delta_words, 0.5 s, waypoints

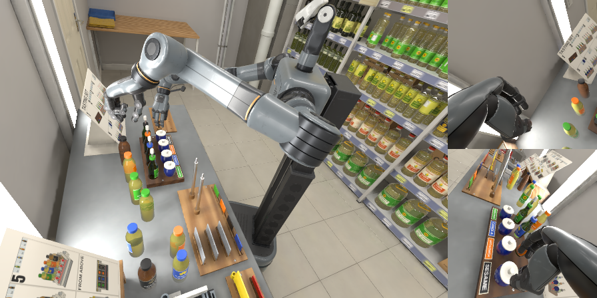R -204 658 938, 1 100 4, -16 4 -99, 44, tips 17 17 124, 26 77 124, 6 77 124, -13 40 67. L -207 361 514, -1 100 0, 100 1 -5, 18, tips 17 -30 123, 25 -64 125, 6 -64 124, -13 -40 66. Base. Camera 815, 11 64 76, 99 -17 0

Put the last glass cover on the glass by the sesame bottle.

R right 65 up 97 away 25 tipnear 2 open 16t500491500i501507500m500507500r500500500 L right 1 tipaway 0 close 1t500500500i500501500m500500500r500500500
